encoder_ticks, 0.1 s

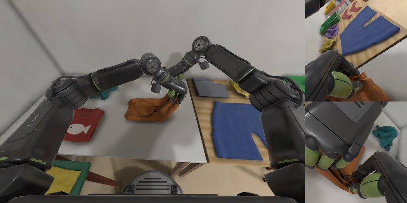R joints 84 31 -73 72 107 -82 -53, 538 -113 919, 0 -8 -100, -5 100 -8, 1, tips 16 37 126, 22 52 126, 4 53 126, -12 47 121, -28 49 109. L joints 82 15 -76 91 94 -62 -18, 430 -112 920, 0 -9 -100, 2 100 -9, 0, tips 15 -39 124, 21 -53 126, 3 -50 126, -12 -47 122, -28 -49 110. Torso joints 331. Base. Camera 102 -1 1297, 66 0 -75, 0 -100 0
3004,2403,1223,2872,3260,1114,1448,1,16,37,126,22,52,126,4,53,126,-12,47,121,-28,49,109,2978,2215,1185,3087,3120,1345,1840,0,15,-39,124,21,-53,126,3,-50,126,-12,-47,122,-28,-49,110,331,0,0,2048

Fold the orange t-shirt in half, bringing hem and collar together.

3011,2390,1221,2868,3256,1111,1459,0,20,78,104,18,29,115,5,40,119,-12,48,121,-28,50,109,2976,2231,1192,3099,3126,1343,1836,0,20,-75,105,19,-31,116,5,-39,119,-12,-48,122,-28,-49,110,331,0,0,2048
